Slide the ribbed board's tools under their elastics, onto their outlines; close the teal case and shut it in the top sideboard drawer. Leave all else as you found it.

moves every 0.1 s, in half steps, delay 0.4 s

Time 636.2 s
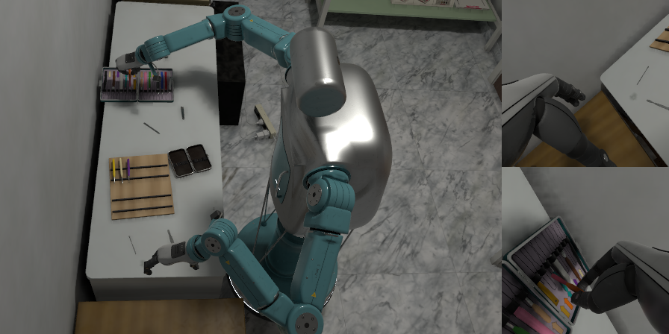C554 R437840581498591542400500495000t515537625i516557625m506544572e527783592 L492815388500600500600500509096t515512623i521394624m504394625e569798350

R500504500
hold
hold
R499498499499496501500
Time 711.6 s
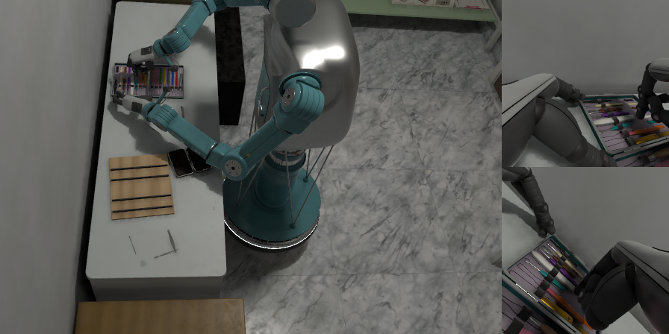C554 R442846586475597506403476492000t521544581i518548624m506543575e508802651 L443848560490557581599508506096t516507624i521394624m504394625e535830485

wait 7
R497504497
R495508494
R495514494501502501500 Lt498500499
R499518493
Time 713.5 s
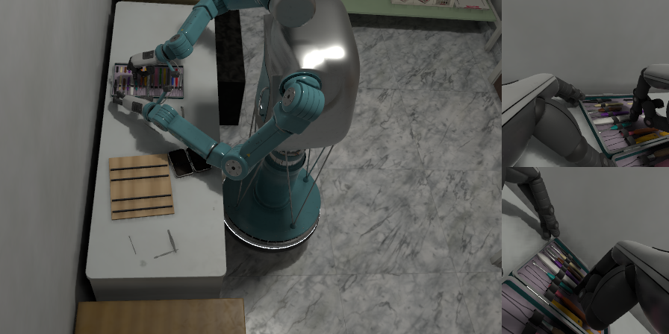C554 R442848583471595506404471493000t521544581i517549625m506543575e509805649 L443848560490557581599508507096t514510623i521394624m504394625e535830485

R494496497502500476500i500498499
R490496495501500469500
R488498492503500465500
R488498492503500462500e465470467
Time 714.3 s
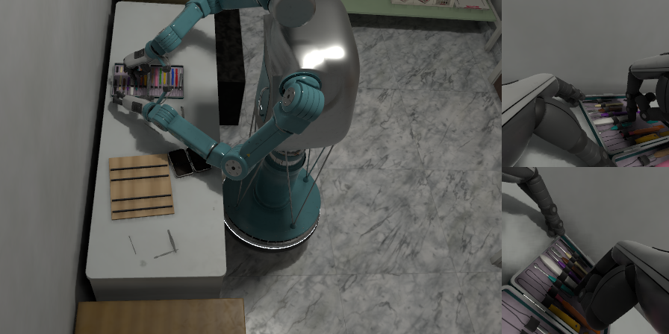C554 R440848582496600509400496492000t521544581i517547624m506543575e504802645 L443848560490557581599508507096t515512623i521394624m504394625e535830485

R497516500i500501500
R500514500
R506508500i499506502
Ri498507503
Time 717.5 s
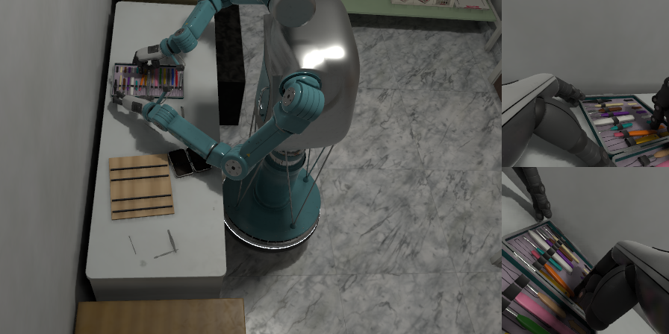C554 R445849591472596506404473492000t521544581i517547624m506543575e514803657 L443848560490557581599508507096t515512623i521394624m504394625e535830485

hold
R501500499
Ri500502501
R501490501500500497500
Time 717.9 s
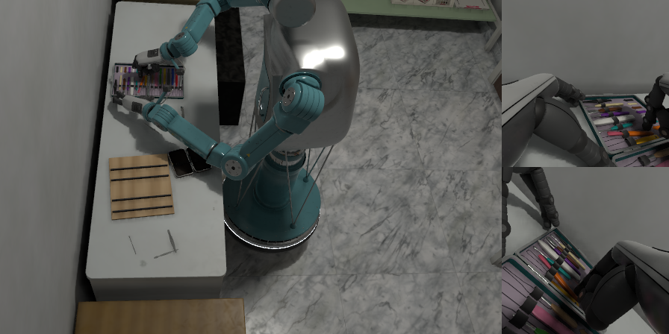C554 R446849587472596507404473492000t521544580i517547624m506543575e512805654 L443848560490557581599508507096t515512623i521394624m504394625e535830485

R503482503500500492500i499503501
R503484503501500480500i499501500
R503492500501500472500
R504498499503500468500i500499500
R504498499503500468500
R503498497503500468500
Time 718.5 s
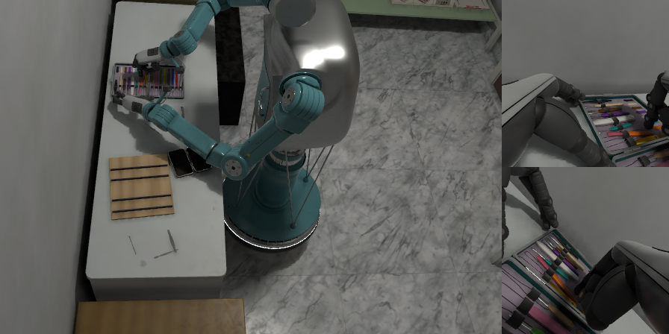C554 R446847587475597507403476492000t521544581i517548625m506543575e511804654 L443848560490557581599508507096t515512623i521394624m504394625e535830485

R504500499503500468500
R504500499501500475500e481484485
R504504499501500486500
R501510499500500494500
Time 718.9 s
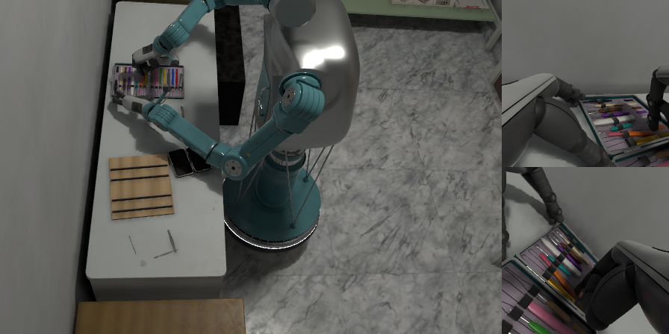C554 R448846587497600509400498492000t521544581i517548625m506543575e507800651 L443848560490557581599508507096t515512623i521394624m504394625e535830485

R500514500500500497500
R497510500
R497508500
R497506500i500501500
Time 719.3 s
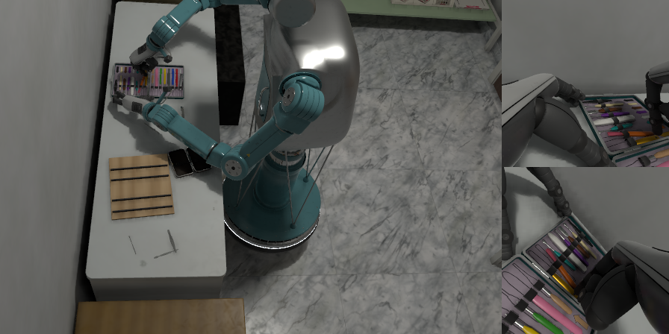C554 R450847587515598510402516492000t521544581i517548625m506543575e503798648 L443848560490557581599508507096t515512623i521394624m504394625e535830485

R497506500
R496506498i499504501
R494504500
R494504500i499506502
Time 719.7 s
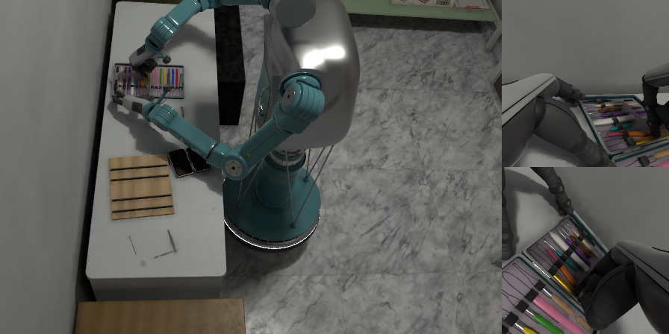C554 R449848587516598510402517492000t521544581i518545624m506543575e503798647 L443848560490557581599508507096t515512623i521394624m504394625e535830485

R494504500
R494502500i499503502
R494498500500500503500
R499490501500500508500i500498500
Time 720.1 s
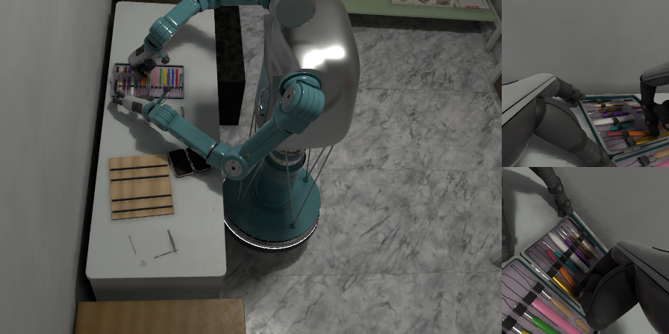C554 R448848587517598510402518492000t521544581i518544623m506543575e503798647 L443848560490557581599508507096t515512623i521394624m504394625e535830485

R503484506499500517500
R501486513497500527500
R499494517498500534500
R501500518498500537500
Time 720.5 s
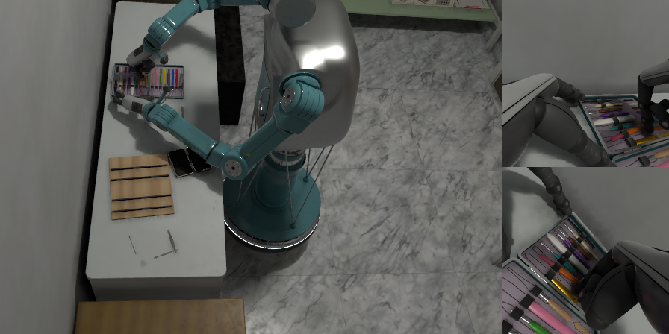C554 R447848587516598510402517492000t521544581i517550625m506543575e503798646 L443848560490557581599508507096t515512623i521394624m504394625e535830485

R502502517497500535500
R501500516497500532500
R501500513497500527500
R500500508498500515500
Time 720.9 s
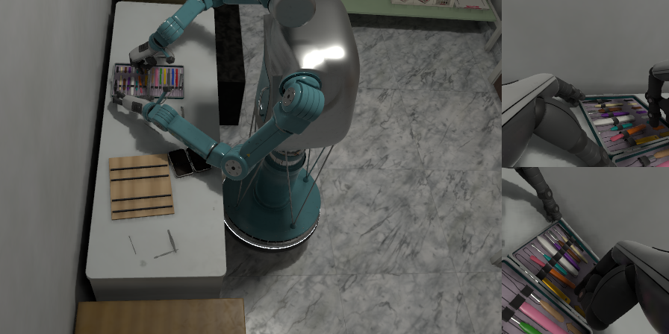C554 R446846588501600509400502492000t521544581i517548625m506543575e507799652 L443848560490557581599508507096t515512623i521394624m504394625e535830485

R500500503500500506500
hold
hold
hold
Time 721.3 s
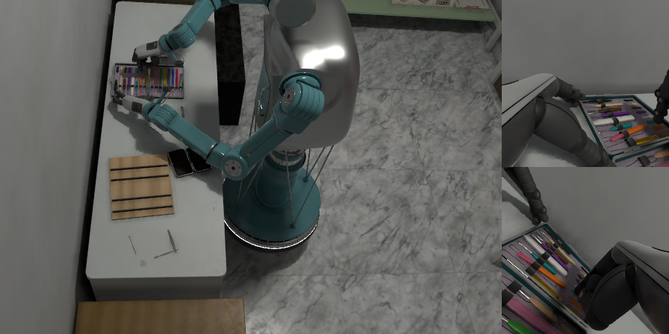C554 R445846592474596507404475492000t521544581i517548625m506543575e513802658 L443848560490557581599508507096t515512623i521394624m504394625e535830485

R492504497
R486510494
R489516491e492500491
R498518491
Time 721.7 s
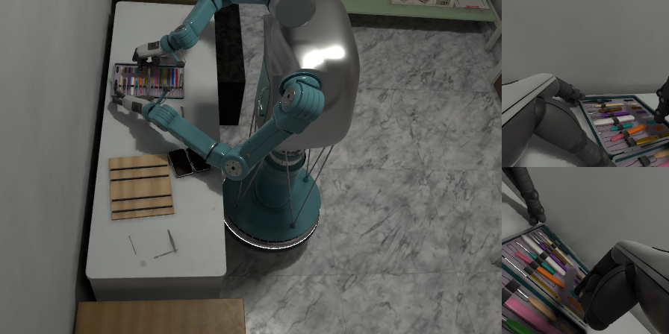C554 R445846592472596506404472492000t521544581i517548625m506543575e514803658 L443848560490557581599508507096t515512623i521394624m504394625e535830485

R503512486
R505506482
R505500482
R506500483
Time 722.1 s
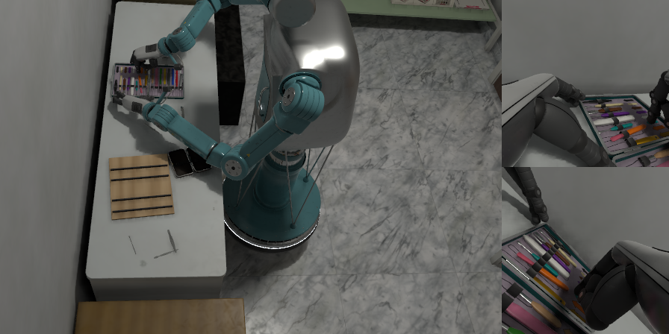C554 R443848591472596506404473492000t521544581i517548625m506543575e513803657 L443848560490557581599508507096t515512623i521394624m504394625e535830485

R505500490
hold
hold
R497490500502500496500
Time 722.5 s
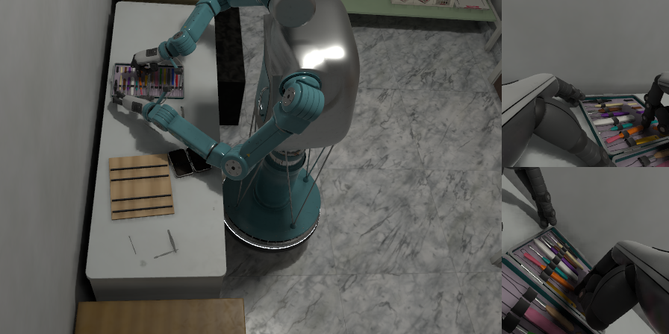C554 R444849588472596506404472492000t521544581i517548625m506543575e512804654 L443848560490557581599508507096t515512623i521394624m504394625e535830485

R496480498502500490500
R493482495501500480500
R489494494501500472500
R488498492503500468500
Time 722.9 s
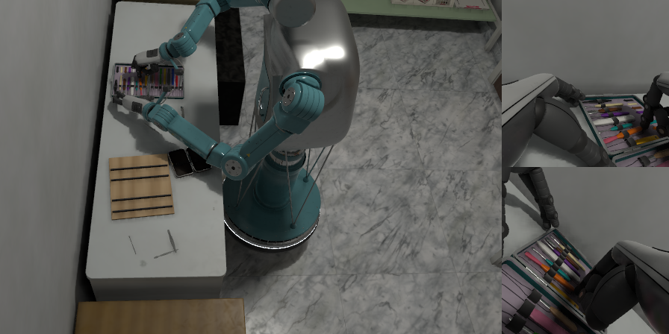C554 R445849587472596507404473492000t521544581i517548625m506543575e512805653 L443848560490557581599508507096t515512623i521394624m504394625e535830485

R488498490502500466500
R491498490502500466500
R491500490501500469500
R492502494501500477500
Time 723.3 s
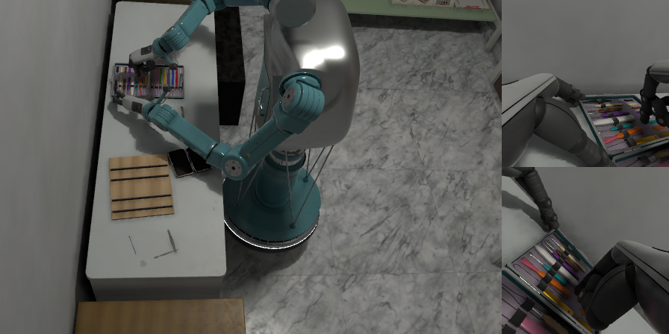C554 R444847586488599508401489492000t521544581i517548625m506543575e508802651 L443848560490557581599508507096t515512623i521394624m504394625e535830485

R496504496501500486500
R497510497502500493500
R499514499
R503510500
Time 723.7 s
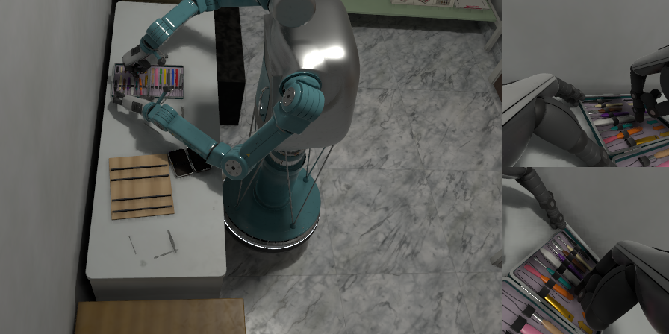C554 R442846584512599509401513492000t521544581i517548625m506543575e502799644 L443848560490557581599508507096t515512623i521394624m504394625e535830485

R504504502
R504502502
R506502500
R506500500e500494506
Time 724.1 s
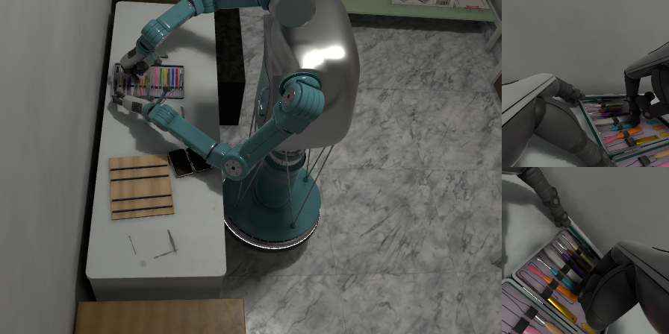C554 R442849583517598510402518492000t521544581i517548625m506543575e500798641 L443848560490557581599508507096t515512623i521394624m504394625e535830485

R507498502499500501500
R506490503500500508500
R504482504499500517500
R507486510499500525500
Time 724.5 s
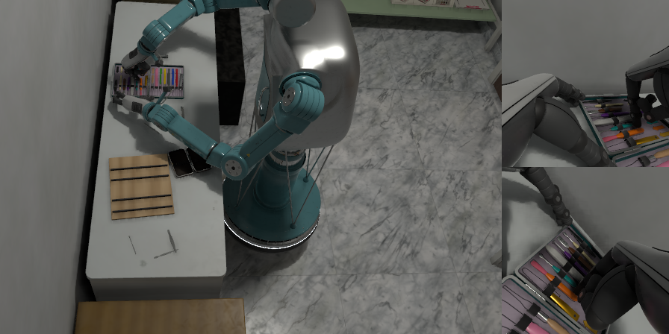C554 R443849583517598510402517492000t521544581i517548625m506543575e501799641 L443848560490557581599508507096t515512623i521394624m504394625e535830485

R509494516497500532500
R510498520497500535500
R512500519497500535500
R509502516497500532500
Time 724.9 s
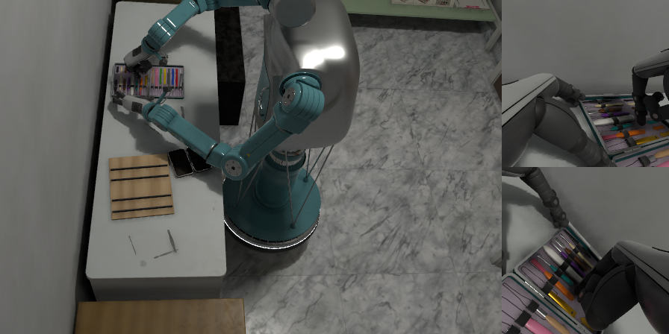C554 R444846584508599509401508492000t521544581i517548625m506543575e502798644 L443848560490557581599508507096t515512623i521394624m504394625e535830485

R508500515499500528500
R505500509499500517500
hold
hold
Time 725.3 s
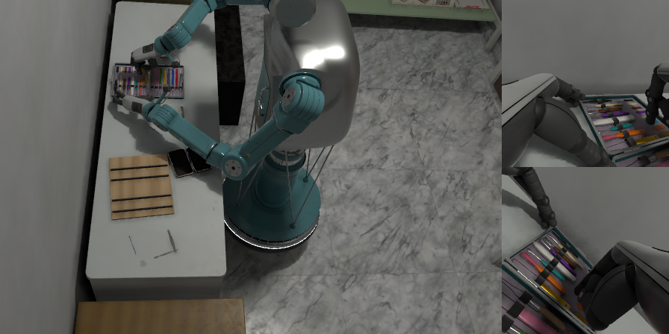C554 R445846588482598507402483492000t521544581i517548625m506543575e509801653 L443848560490557581599508507096t515512623i521394624m504394625e535830485

R511494509
R519490518
R518502516
R512516510e507498510
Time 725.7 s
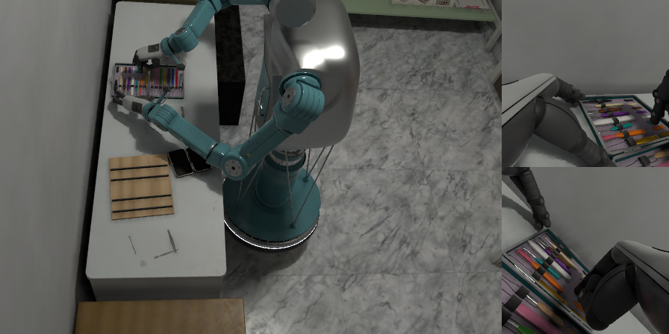C554 R446846589472596506404472492000t521544581i517548625m506543575e513803656 L443848560490557581599508507096t515512623i521394624m504394625e535830485

R507522502
R502522493 L500500500
R502516479
R500504467
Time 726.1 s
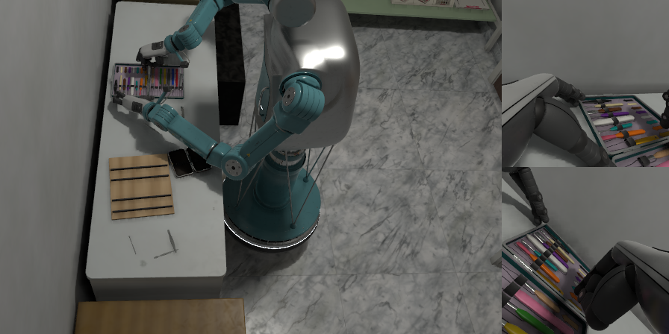C554 R449846592472596506404473492000t521544581i517548625m506543575e515803659 L443848560490557581599508507096t515512623i521394624m504394625e535830485

R500500465
R502500466
R503500470
R503500473
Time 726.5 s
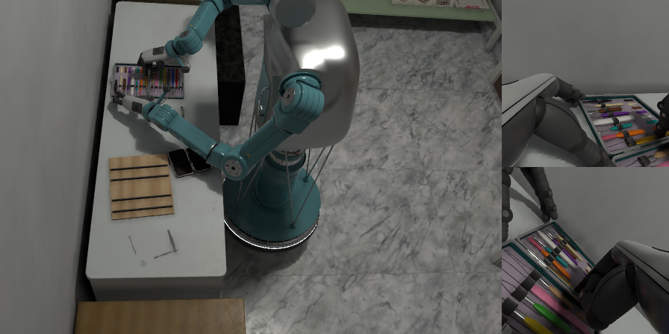C554 R450849590472596506404472492000t521544581i517548625m506543575e515804658 L443848560490557581599508507096t515512623i521394624m504394625e535830485

R501500483
hold
hold
R500490506 L517486498
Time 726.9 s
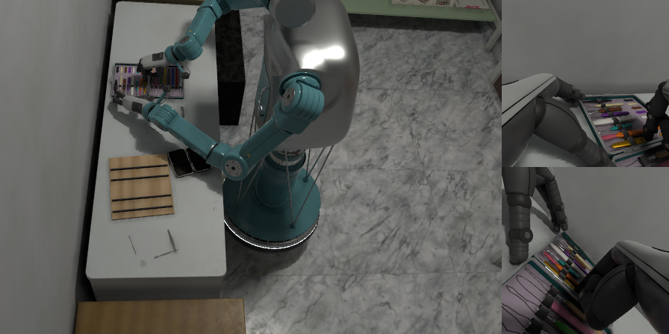C554 R450849583472596506404473492000t521544581i517548625m506543575e512807652 L443848560490557581599508507096t515512623i521394624m504394625e535830485

R501482516 L538474495e520506474
R510484532 L568480497500502500500e537512463
R522494545 L589494505500504500500e559520473
R529500552 L587502510501504499500
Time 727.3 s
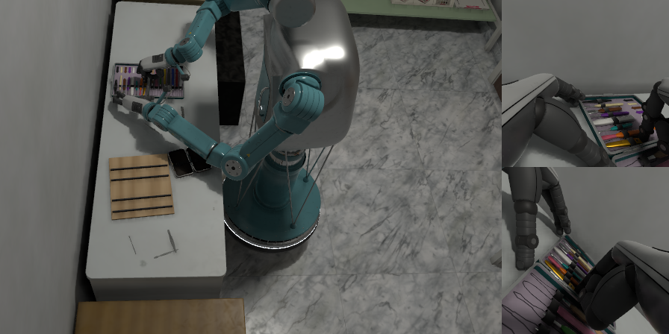C554 R450849581472596506404473492000t521544581i517548625m506543575e511808650 L444848560490557581599508507096t515512623i521394624m504394625e535830485

R526502549 L569506507
R514512528e514490525 L539518507
R504520502 L512524508500502500500
R501514480 L501518504
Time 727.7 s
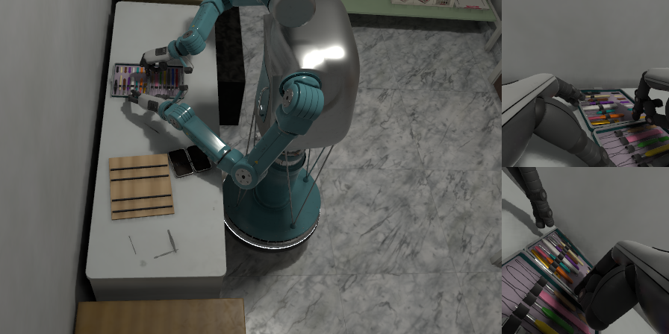C554 R453846589472596506404472492000t521544581i517548625m506543575e514805656 L459845560491558581600508505096t515512623i521394624m504394625e544834480

R503504468
R503500465
R503502468
R501500469
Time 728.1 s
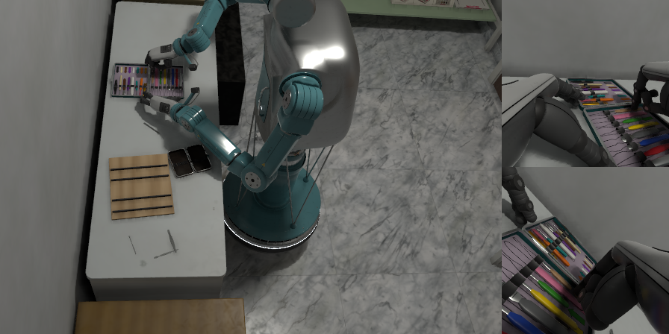C554 R456849593472596506404472492000t521544581i517548625m506543575e518803662 L466848562492557582600508504096t515512623i521394624m504394625e552837480

R501500472
R501500483
hold
hold
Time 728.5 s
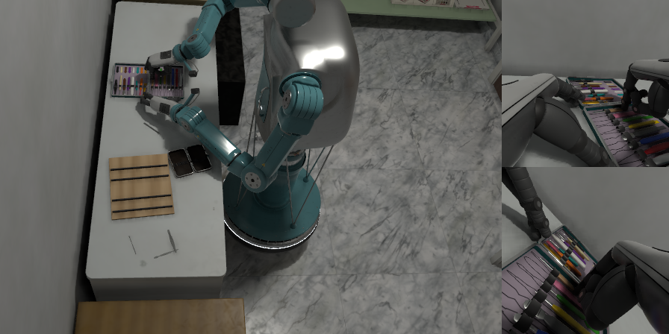C554 R457849586472596506404473492000t521544581i517548625m506543575e515807656 L466849562492557582600508504096t515512623i521394624m504394625e552837479

R500490506
R499482517
R501484543
R506494565e527468556
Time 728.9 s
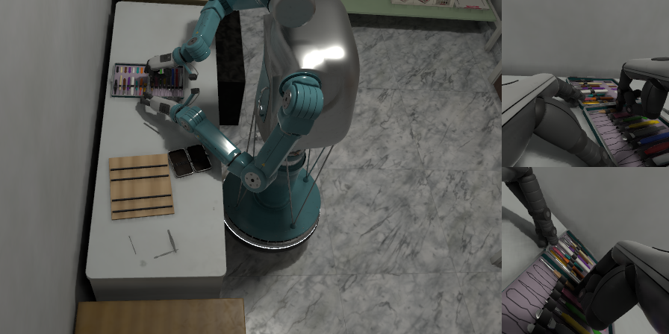C554 R457849583472596507404473492000t521544581i517548625m506543575e514808653 L466849562492557582600508504096t515512623i521394624m504394625e552837479

R508500574e535464562
R507502570e537466555
R505510544
R502520514
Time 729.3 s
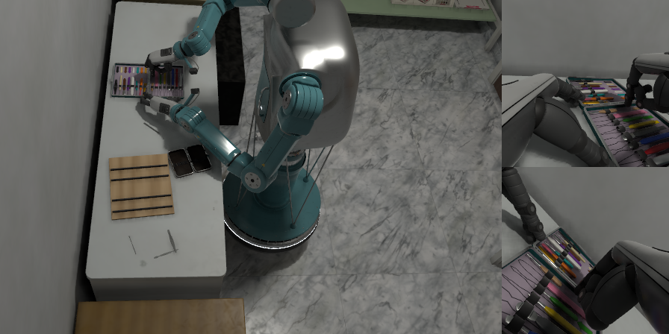C554 R457847589472596506404472492000t521544581i517548625m506543575e516806657 L466849562492557582600508504096t515512623i521394624m504394625e552837479

R502516485
R503504468
R504500463
R504500466
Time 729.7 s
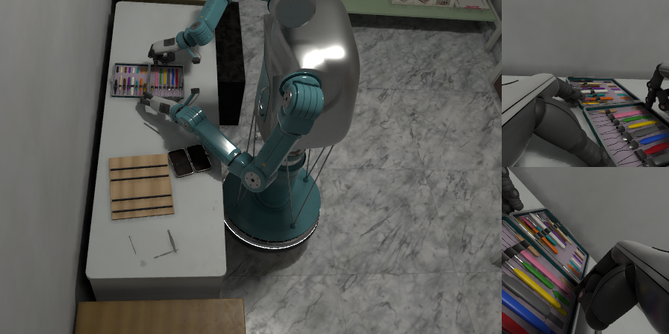C554 R458848601472596506404473492000t521544581i517548625m506543575e522800668 L466849562492557582600508504096t515512623i521394624m504394625e552836479

R504500469
R504500472
R502500482
hold
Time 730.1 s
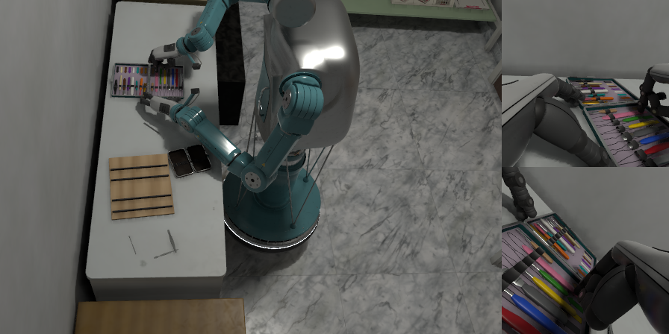C554 R459849596472596506404472492000t521544581i517548625m506543575e521803664 L466849562492557582600508504096t515512623i521394624m504394625e552836479

hold
hold
R498490507
R501482516
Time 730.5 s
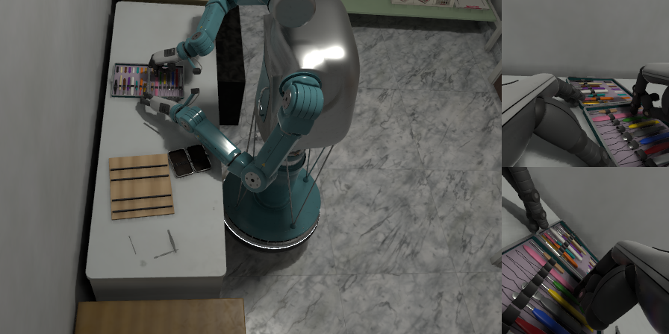C554 R460849590472596506404473492000t521544581i517548625m506543575e518806660 L466849562492557582600508504096t515512623i521394624m504394625e552836479

R510486526
R520496531
R516510521
R507518502
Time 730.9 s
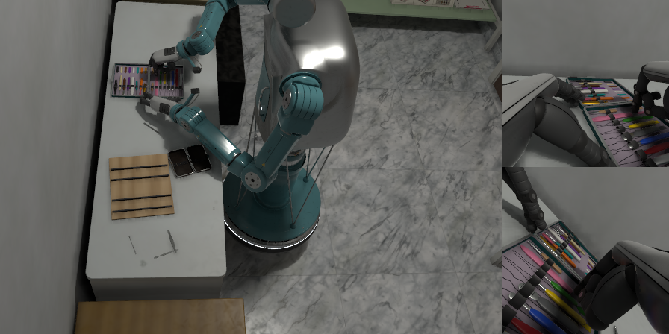C554 R459848591472596506404473492000t521544581i517548625m506543575e518806660 L466849562492557582600508504096t515512623i521394624m504394625e552836479

R502514482e489508485
R503506470
R503500468
R504500469
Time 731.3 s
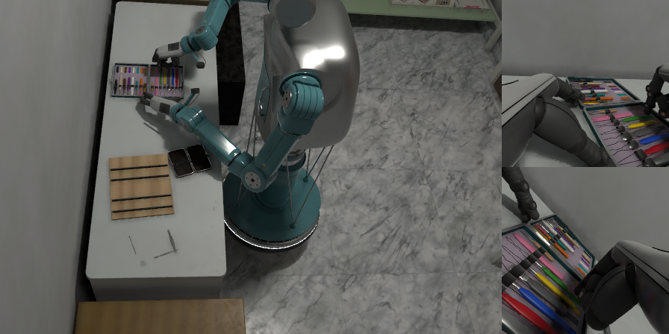C554 R462848596472596506404472492000t521544581i517548625m506543575e522803665 L466849562492557582600508504096t515512623i521394624m504394625e552836479

R504500472
R504500475
R502500485
hold
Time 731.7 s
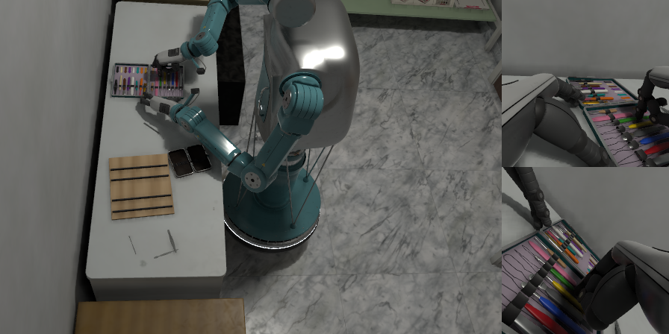C554 R463849591472596506404472492000t521544581i517548625m506543575e519806661 L466849562492557582600508504096t515512623i521394624m504394625e552836479

hold
R498490507
R499482517
R503486536
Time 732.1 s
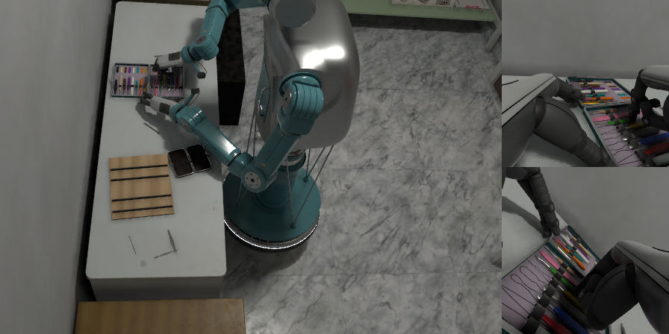C554 R464849586472596506404473492000t521544581i517548625m506543575e517808657 L466849562492557582600508504096t515512623i521394624m504394625e552836479

R507494556
R510500564e533464554
R510502558
R506510533
